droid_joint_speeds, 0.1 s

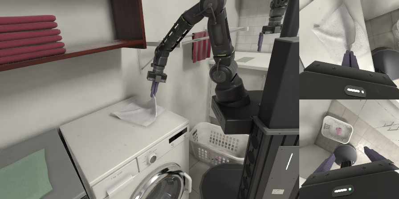R joints 91 -28 85 101 8 79 -8, 433 -197 1144, 0 0 -100, 0 -100 0, 110. L joints 54 -14 -10 130 -36 38 -25, 155 576 972, -8 28 -96, 25 -92 -29, 3. Torso joints 580. Camera -745 458 1377, 89 14 -43, 11 -99 -10

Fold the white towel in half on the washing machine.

[0.00, 0.00, 0.00, 0.00, 0.00, 0.00, 0.00, 0.00, -0.07, 0.12, -0.13, -0.02, 0.26, -0.08, -0.21, 0.99, 0.000]
